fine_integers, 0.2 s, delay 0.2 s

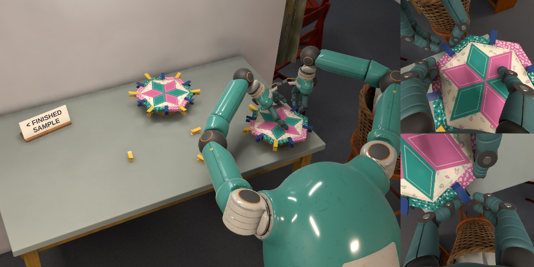R 562 -293 873, 1 0 -100, 96 -29 1, 21, tips 0 -19 145, 12 18 147, -12 18 147. L 542 -205 885, -27 -66 -70, -90 44 -7, 115, tips 0 67 145, 12 -65 147, -12 -66 147. Base. Camera -693 833 2182, 65 -36 -67, -45 -89 5
56203,-29348,87295,25208,18654,120,2062,0,-1938,14508,1151,1839,14661,-1152,1829,14659,54184,-20538,88494,12598,-20866,6092,11490,0,6659,14491,1151,-6515,14702,-1152,-6567,14672,0,0,0

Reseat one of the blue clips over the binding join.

56162,-28799,87193,25219,18699,91,2109,0,-2037,14530,1152,1843,14680,-1152,1843,14679,54287,-20481,87299,12592,-21046,6101,11391,0,6685,14547,1151,-6516,14697,-1152,-6416,14737,10,-1,0
